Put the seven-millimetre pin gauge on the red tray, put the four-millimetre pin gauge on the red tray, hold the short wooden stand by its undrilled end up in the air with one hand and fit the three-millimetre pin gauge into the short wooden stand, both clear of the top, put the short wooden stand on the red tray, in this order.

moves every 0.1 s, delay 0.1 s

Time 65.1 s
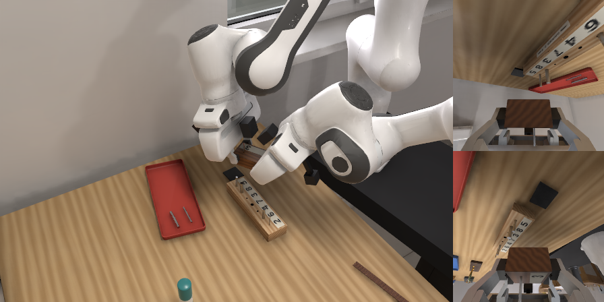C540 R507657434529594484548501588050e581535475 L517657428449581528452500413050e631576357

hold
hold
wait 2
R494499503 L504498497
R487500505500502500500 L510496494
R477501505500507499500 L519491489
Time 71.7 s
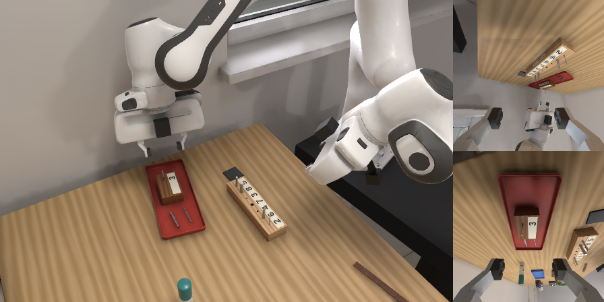C540 R462656434511594469595500532063e552543476 L544642414448581528452500412068e652550348

done
